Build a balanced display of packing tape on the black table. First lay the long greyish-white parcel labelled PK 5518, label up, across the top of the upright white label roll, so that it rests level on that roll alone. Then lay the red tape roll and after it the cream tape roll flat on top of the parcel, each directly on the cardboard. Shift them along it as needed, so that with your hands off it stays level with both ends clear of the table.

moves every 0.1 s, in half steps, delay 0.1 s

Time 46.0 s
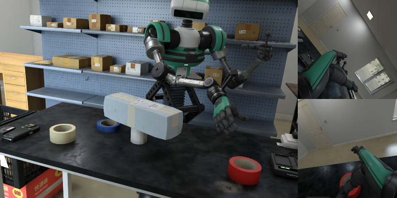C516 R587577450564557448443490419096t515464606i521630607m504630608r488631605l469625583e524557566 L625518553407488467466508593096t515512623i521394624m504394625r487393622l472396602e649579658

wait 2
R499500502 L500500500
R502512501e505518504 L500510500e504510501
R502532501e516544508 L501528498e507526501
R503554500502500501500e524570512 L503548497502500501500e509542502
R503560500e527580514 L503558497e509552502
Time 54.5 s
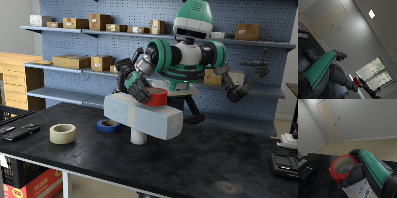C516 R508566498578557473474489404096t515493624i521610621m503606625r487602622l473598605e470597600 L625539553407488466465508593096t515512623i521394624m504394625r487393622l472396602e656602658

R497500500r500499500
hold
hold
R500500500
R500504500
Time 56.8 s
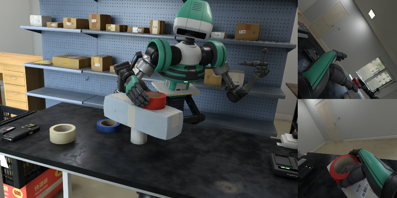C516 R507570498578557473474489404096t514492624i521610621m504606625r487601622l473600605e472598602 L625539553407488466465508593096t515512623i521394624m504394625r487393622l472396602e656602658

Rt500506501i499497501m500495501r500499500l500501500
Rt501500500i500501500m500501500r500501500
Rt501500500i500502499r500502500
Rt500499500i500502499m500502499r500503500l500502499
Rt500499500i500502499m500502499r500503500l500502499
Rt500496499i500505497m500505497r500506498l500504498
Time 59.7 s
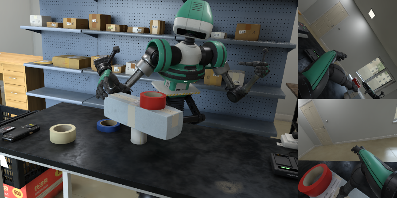C516 R471567498570559459456490411096t515464607i521629607m504630608r487631605l469625583e466594603 L625539554407488466465508593096t515512623i521394624m504394625r487393622l472396602e656602658

R388522504500514503500
R391528507500512500500
R393536511502510501500
R396542516502508501500
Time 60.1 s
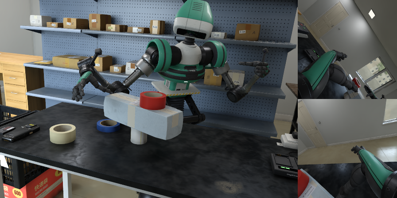C516 R448572499565560454449490415096t515464607i521629607m504630608r487631605l469625583e464592603 L625539554407488466465508593096t515512623i521394624m504394625r487393622l472396602e656602658

R400548522500508503500
R402554526
R406558527502506501500
R411562531
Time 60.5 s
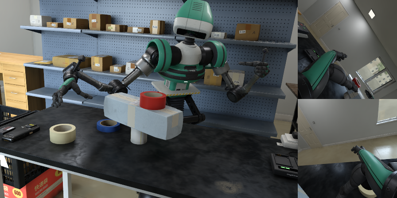C516 R428582503563561451446489417096t515464607i521629607m504630608r487631605l469625583e462590603 L625539554407488466465508593096t515512623i521394624m504394625r487393622l472396602e656602658

R421566531500504500500
R433562528499504502500
R454550519
R474532513
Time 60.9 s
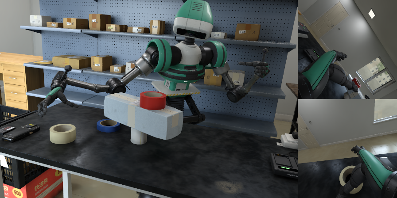C516 R412595508561561450443489418096t515464607i521629607m504630608r487631605l469625583e460588603 L625539553407488466465508593096t515512623i521394624m504394625r487393622l472396602e656602658

R491516505
hold
R500500500
hold
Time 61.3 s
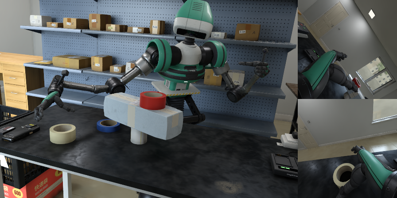C516 R410598510561561449443489419096t515464607i521629607m504630608r487631605l469625583e460587603 L625539553407488466465508593096t515512623i521394624m504394625r487393622l472396602e656602658

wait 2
R501512498
R505526497r500499501l500500501
R511544493t500503503i500498502m500499501
R513552490t500502502m500498502r500498502l500499502
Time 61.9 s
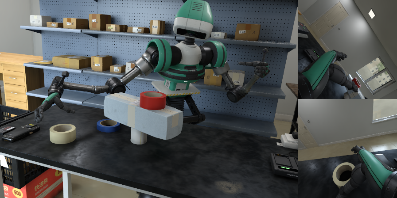C516 R411602509561561449443489418096t515464607i521629607m504630608r487630605l469625584e461589602 L625539554407488466465508593096t515512623i521394624m504394625r487393622l472396602e656602658

R515554491t500503502m500499501l501498502
R515546491t500507504i500496502m500498501r500498502l501498503
R511534493t500501500i500501500m500501500
R507522495t500503502i500498501m500499501
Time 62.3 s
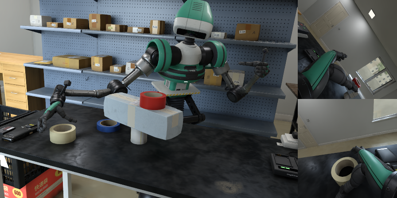C516 R414612507561561449443489419096t515469611i521626609m504628609r487628607l470622587e463591602 L625539553407488466465508593096t515512623i521394624m504394625r487393622l472396602e656602658

R503510497t500508505i500495503m500496502
Rt500498500i500499501m500498502
Rt500499500i500500501
Rt500495498i500502500m500500501r500497502l500498502
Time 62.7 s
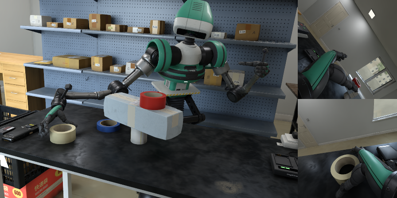C516 R414614506561561449443489419096t515471613i521624611m504626611r487627608l470622587e464591601 L625539553407488466465508593096t515512623i521394624m504394625r487393622l472396602e656602658

Rt500502502i500496503m500495504r500495504l501496504
Rt500503502i500495504r500495504
Rt500504502i500495504m500495504r500495504l501497503
Ri500496503m500495503r500495504l501497503
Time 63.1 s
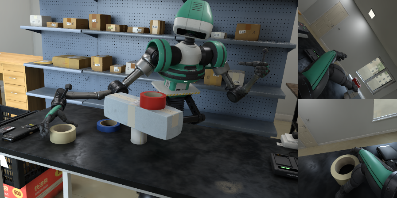C516 R414614506561561449443489419096t515472614i521621614m504622615r487622612l471618591e464591601 L625539553407488466465508593096t515512623i521394624m504394625r487393622l472396602e656602658

Rt500501501i500495504m500495504r500495504
Ri500495504m500495504r500495504l500497503
Ri500495503m500496503r500494504l500496503
Rt500502501i500493504m500495503r500494504l500496504
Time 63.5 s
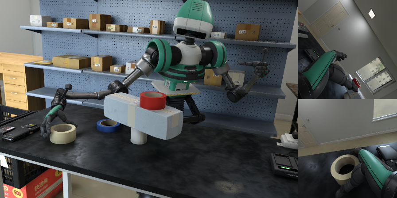C516 R414614506561561449443489419096t515474615i521616619m504616620r487616617l472615594e464591601 L625539553407488466465508593096t515512623i521394624m504394625r487393622l472396602e656602658

Rt500504502i500494503m500495503r500493503l500496504
Rt500505503i500495503m500495503r500493503l500495504
Rt500505503i500500499m500495503r500494502l500496503
Rt500504502i500501499m500495502r500496501l500494504
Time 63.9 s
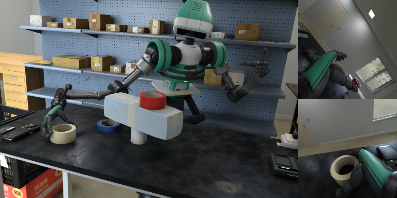C516 R414614506561561449443489419096t515479618i521610622m504610623r487608621l472608600e464591601 L625539553407488466465508593096t515512623i521394624m504394625r487393622l472396602e656602658

Rt500504502m500495501r500495500l500494504
Rt500504503i500502500m500495501r500495500
Rt500504502i500501499m500501500r500495500l500497502
Rt500505503r500494500l500497502
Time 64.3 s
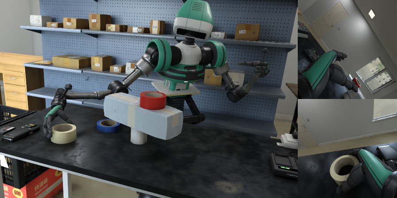C516 R414614506561561449443489419096t515483621i521612621m504605625r488601621l472602604e464591601 L625539553407488466465508593096t515512623i521394624m504394625r487393622l472396602e656602658

Rt500506502r500494500l500497502
Ri500502499r500501500l500496502
Rt500505501i500499500m500498500r500507500l500504498
Rt500514503i499495502m500495501
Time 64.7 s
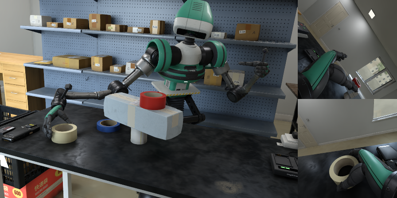C516 R414614507561561449443489419096t515488623i521613620m504607625r487600621l472597606e464592601 L625539554407488466465508593096t515512623i521394624m504394625r487393622l472396602e656602658

Rt500523503i499490503m500493501
Rt500522503i500491503m500493501
Rt500524504i500487505m500486501r500496501l500499500
Ri500486505l500497502
